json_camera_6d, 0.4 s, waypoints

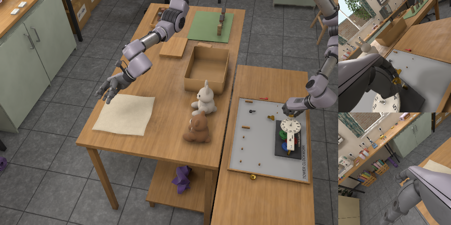R -277 -60 1361, -52 85 -6, -52 -25 82, 96, tips 15 -12 123, 26 105 124, 5 106 125, -16 106 122, -40 102 103. L 599 7 1581, 3 65 76, 79 44 -42, 17, tips 18 -31 124, 22 -63 125, 5 -62 125, -12 -43 56, -28 -40 51. Base. Camera 1305, -6 -67 -74
{"right": {"position": [-0.277, -0.060, 1.361], "rotation": [-0.681, -0.456, -0.572, -0.517, -0.253, 0.817], "gripper": 0.096, "thumb": [0.015, -0.012, 0.123], "index": [0.026, 0.105, 0.124], "middle": [0.005, 0.106, 0.125], "ring": [-0.016, 0.106, 0.122], "little": [-0.040, 0.102, 0.103]}, "left": {"position": [0.599, 0.007, 1.581], "rotation": [0.606, -0.614, 0.505, 0.795, 0.441, -0.417], "gripper": 0.017, "thumb": [0.018, -0.031, 0.124], "index": [0.022, -0.063, 0.125], "middle": [0.005, -0.062, 0.125], "ring": [-0.012, -0.043, 0.056], "little": [-0.028, -0.040, 0.051]}, "base": [0.000, 0.000, 0.000]}

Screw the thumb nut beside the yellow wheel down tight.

{"right": {"position": [-0.276, -0.059, 1.361], "rotation": [-0.682, -0.455, -0.573, -0.517, -0.253, 0.817], "gripper": 0.096, "thumb": [0.015, -0.012, 0.123], "index": [0.026, 0.105, 0.124], "middle": [0.005, 0.106, 0.125], "ring": [-0.016, 0.106, 0.122], "little": [-0.040, 0.102, 0.103]}, "left": {"position": [0.600, 0.007, 1.581], "rotation": [0.663, -0.582, 0.470, 0.747, 0.485, -0.454], "gripper": 0.001, "thumb": [0.018, -0.065, 0.109], "index": [0.020, -0.043, 0.117], "middle": [0.005, -0.046, 0.118], "ring": [-0.012, -0.042, 0.056], "little": [-0.027, -0.040, 0.051]}, "base": [0.000, 0.000, 0.000]}
